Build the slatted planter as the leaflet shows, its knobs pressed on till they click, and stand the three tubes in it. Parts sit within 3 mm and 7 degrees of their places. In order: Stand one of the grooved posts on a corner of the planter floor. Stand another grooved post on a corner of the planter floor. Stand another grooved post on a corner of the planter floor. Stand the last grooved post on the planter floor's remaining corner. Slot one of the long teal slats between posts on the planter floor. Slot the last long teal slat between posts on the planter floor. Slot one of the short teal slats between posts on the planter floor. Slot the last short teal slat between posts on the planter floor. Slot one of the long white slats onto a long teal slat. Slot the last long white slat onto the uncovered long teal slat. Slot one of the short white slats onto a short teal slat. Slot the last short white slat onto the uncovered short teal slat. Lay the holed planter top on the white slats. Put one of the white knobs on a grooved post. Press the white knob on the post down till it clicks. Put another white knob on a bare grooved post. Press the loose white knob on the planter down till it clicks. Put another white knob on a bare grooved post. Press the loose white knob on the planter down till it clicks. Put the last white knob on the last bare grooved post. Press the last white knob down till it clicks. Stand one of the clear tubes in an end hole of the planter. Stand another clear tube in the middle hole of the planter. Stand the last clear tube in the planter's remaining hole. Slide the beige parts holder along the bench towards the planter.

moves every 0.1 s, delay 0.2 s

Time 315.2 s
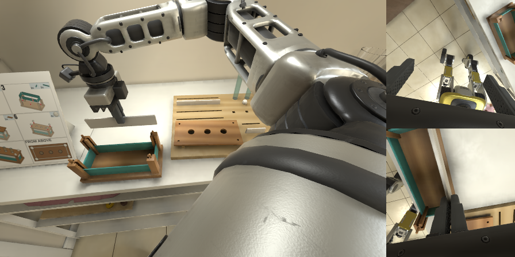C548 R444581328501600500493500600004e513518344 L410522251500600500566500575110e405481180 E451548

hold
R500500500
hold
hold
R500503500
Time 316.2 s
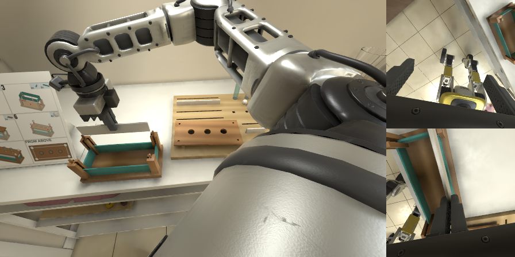C548 R441585326500600500493500600004e510520343 L410522251500600500566500575110e405481180 E451548

R499505500
R500505500
R500506500
R500506500
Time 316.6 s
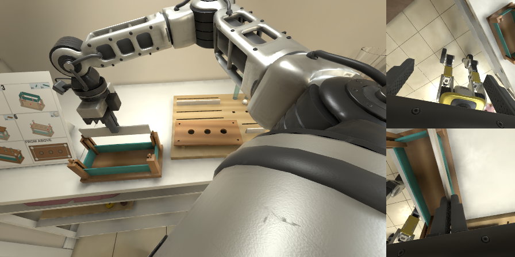C548 R441588326500600500493500600004e510521343 L410522251500600500566500575110e405481180 E451548

R500506500
R500504500
hold
hold
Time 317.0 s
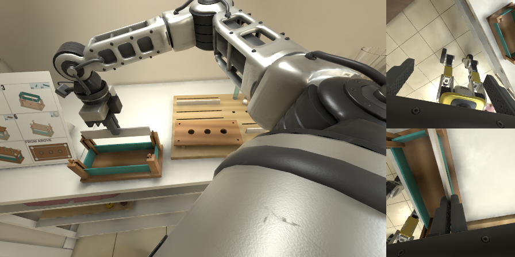C548 R441590326501600500493500600004e510523343 L410522251500600500566500575110e405481180 E451548

R500509500
R500518500
R500520500
R500515500
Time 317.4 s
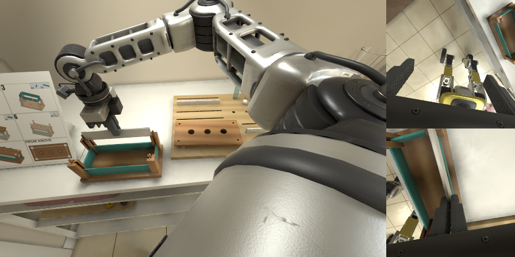C548 R441593326501600500493500600004e509525343 L410522251500600500566500575110e405481180 E451548

R500509500
R500505500500500500516
hold
R500501500
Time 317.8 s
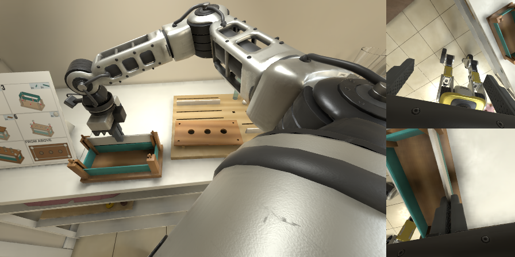C548 R441598326500600500493500600004e509527343 L410522251500600500566500575110e405481180 E451548

hold
R501498501
R505484505e507488502
R511472511
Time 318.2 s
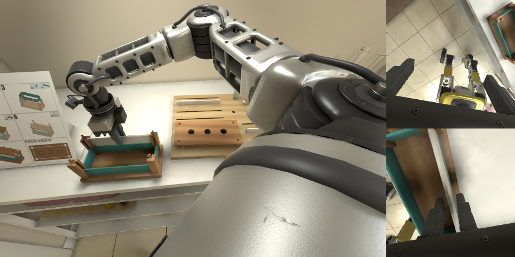C548 R442598327501600500493500600020e509527343 L410522251500600500566500575110e405481180 E451548

R524478524
R535494534499500500503
R540503540
R540505540500501500500
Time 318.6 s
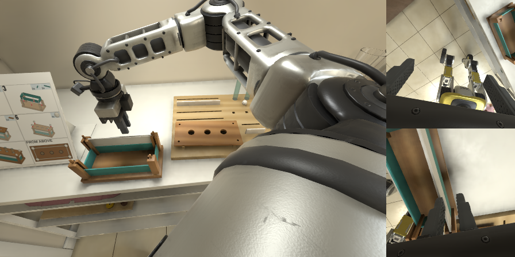C548 R451592336500600500493500600023e521523346 L410523251500600500566500575110e405481180 E451548

R540504539
R540504540
R540505541
R540505540500500500503
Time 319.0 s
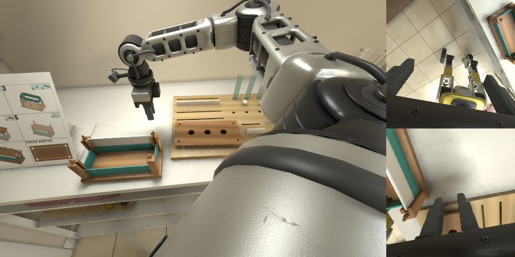C548 R468593352500600500494500600023e539525347 L410523251500600500566500575110e404481180 E451548

R540505540e531502495
R540504540500501500500e525500495
R540504540
R540504539
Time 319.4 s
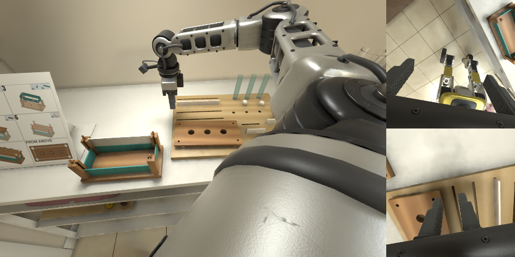C548 R487595372499600499495501600026e552526345 L410523251500600500566500575110e404481180 E451548

R539505539
R537505537
R529507529501501499503
R520509520
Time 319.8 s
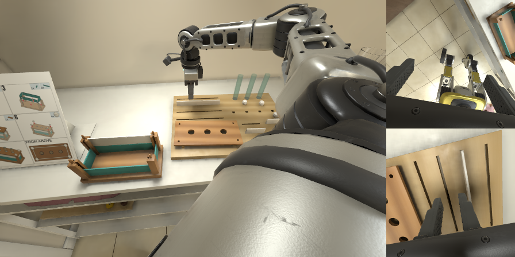C548 R504597387500600499495501600027e558528343 L410522251500600500566500575110e405481180 E451548

R509507510
hold
hold
hold
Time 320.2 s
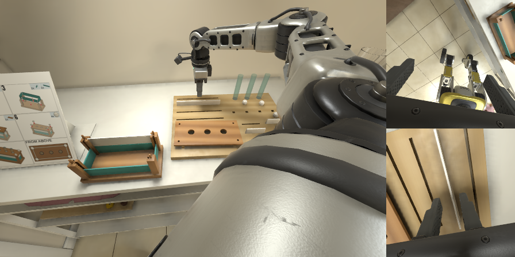C548 R507600391500600500496500600029e559529343 L410522251500600500566500575110e405481180 E451548

hold
R500500500
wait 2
R500515500500500500491
R500530500
R500534500
R500527500
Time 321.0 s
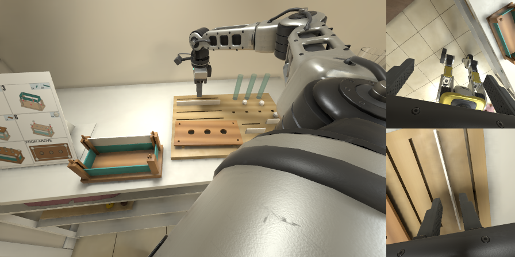C548 R507606391500600500496500600020e557530344 L410522251500600500566500575110e405481180 E451548

R500515500
R500506500
hold
hold
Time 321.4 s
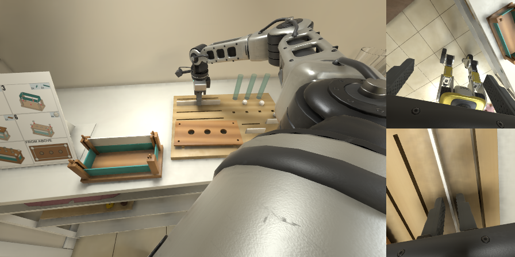C548 R507613391500600500496500600020e556533344 L410522251500600500566500575110e405481180 E451548

R500500500500500500480
hold
hold
hold
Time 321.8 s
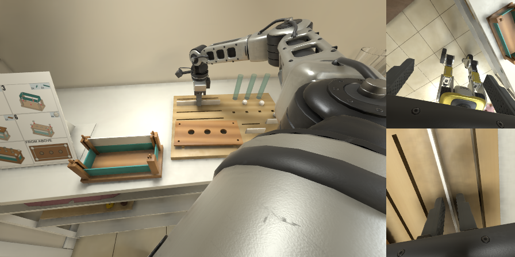C548 R507613391500600500496500600004e556533344 L410522251500600500566500575110e405481180 E451548

R500497500
R500486499
R497475496e507489499
R487471482
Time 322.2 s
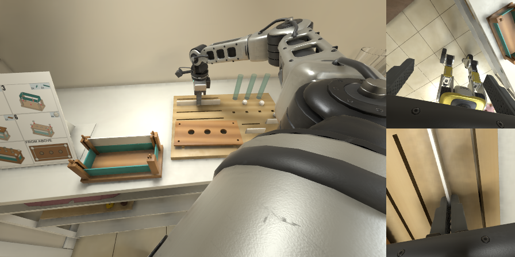C548 R507610391500600500496500600004e556532344 L410522251500600500566500575110e405481180 E451548

R476473468
R470478459500499500500
R468482456
R467484455
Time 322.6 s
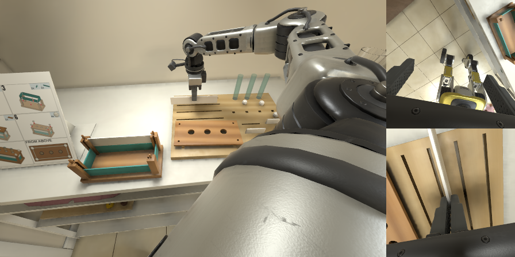C548 R497599377500600501495499600004e559528343 L410522251500600500566500575110e405481180 E451548

R466484455
R467484456e481492505
R467484456e478490505
R467485455499499500500e474491505
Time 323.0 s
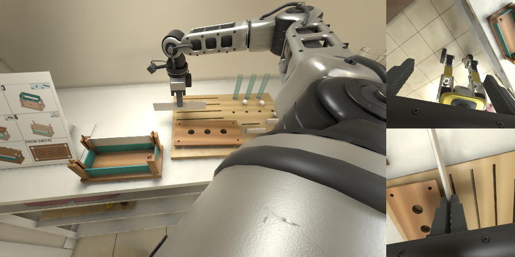C548 R483593358500600500495500600004e554526345 L410523251500600500566500575110e405481180 E451548

R467485455e471490504
R467484455e467489503
R467484455
R467484455
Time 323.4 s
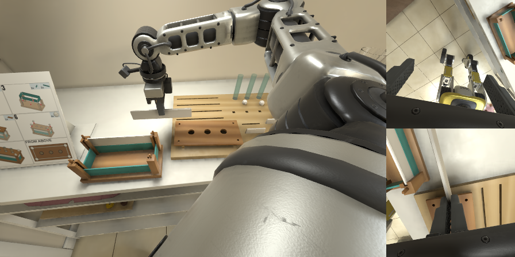C548 R470586341500600500494500600004e541521347 L410522251500600500566500575110e405481180 E451548

R467484455
R467483456
R467485456500499501500
R468492456
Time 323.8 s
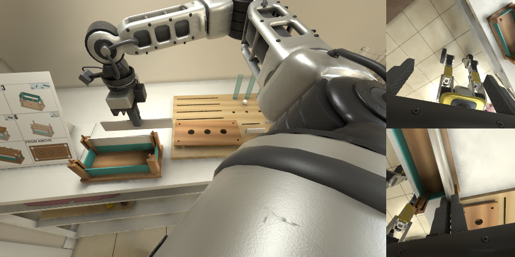C548 R456579322500600500494500600004e524517346 L410522251500600500566500575110e405481180 E451548

R470501458e457494486
R479513471
R488521485
R496517495
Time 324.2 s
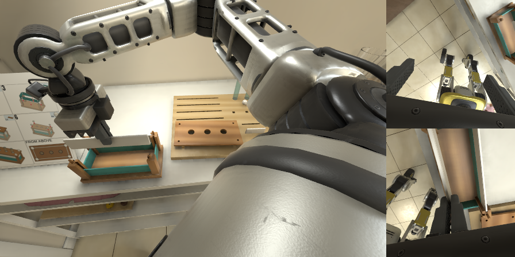C548 R444580306500600500493500600004e507515341 L410523251500600500566500575110e405481180 E451548

hold
hold
hold
hold
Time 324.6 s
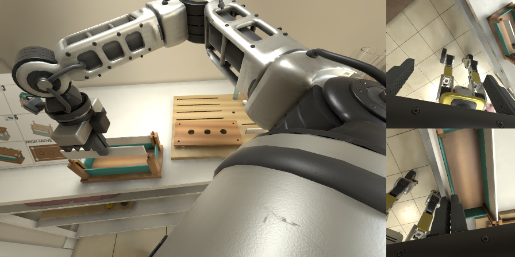C548 R443584305500600500493500600004e505518340 L410523251500600500566500575110e405481180 E451548

R501502501
R501505500
R500506500
R500506500
R500506500
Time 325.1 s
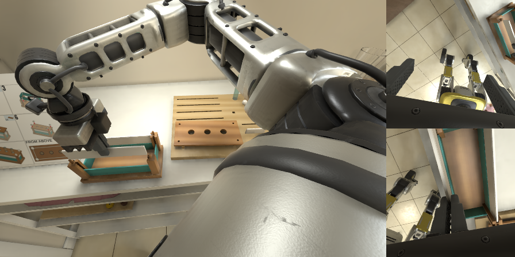C548 R443585305500600500493500600004e505518340 L410523251500600500566500575110e405481180 E451548

R500506500
R500505500
R500505500
R500506500
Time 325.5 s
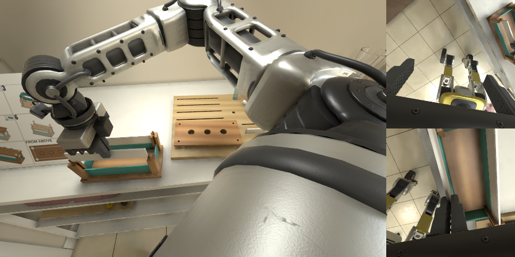C548 R443588305500600500493500600004e504520340 L410523251500600500566500575110e405481180 E451548

R500506500
R500506500
hold
hold
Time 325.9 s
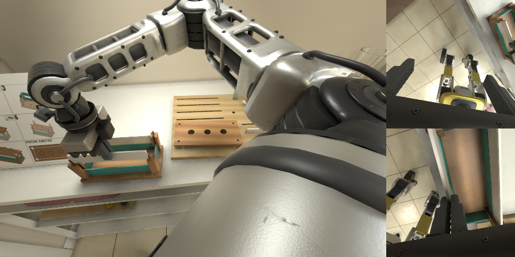C548 R443590305500600500493500600004e504521341 L410523251500600500566500575110e405481180 E451548

hold
R500509500
R500518500500500499500
R500520500
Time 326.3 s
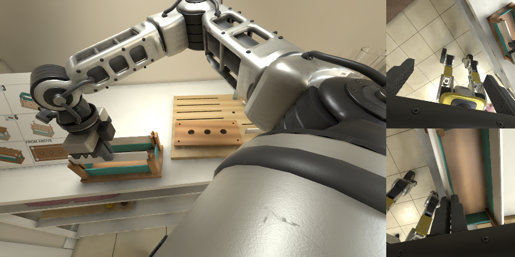C548 R443591305499600500493500600004e504522341 L410523251500600500566500575110e405481180 E451548

R500515500
R500510500
R500506500500500500516
hold
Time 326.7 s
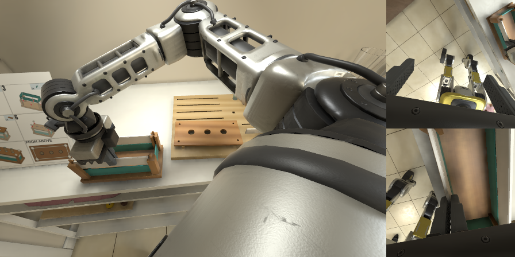C548 R443598305501600500493500600004e503525340 L410523251500600500566500575110e405481180 E451548

hold
hold
R501497501
R507483504
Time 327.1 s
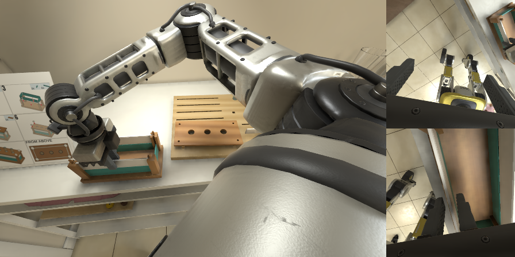C548 R443599305501600500493500600020e502526340 L410523251500600500566500575110e405481180 E451548

R515470508
R530472514
R543483519500500500503
R550494522e556495513
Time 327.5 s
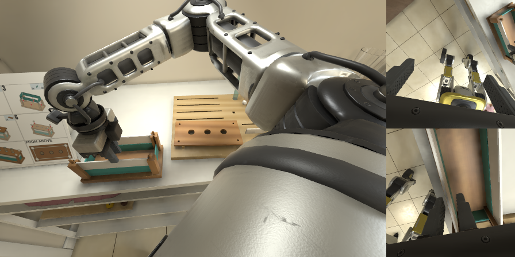C548 R452589309500600500493500600020e511521343 L410523251500600500566500575110e405481180 E451548

R551502522e557501509
R551506522e558504504
R551507521
R551506521500501500500
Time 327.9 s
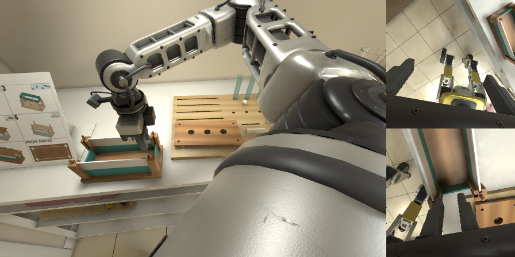C548 R471590317500600500493500600023e535521347 L410523251500600500566500575110e404481180 E451548

R551506521
R552506520
R552506519500500499503
R552506519
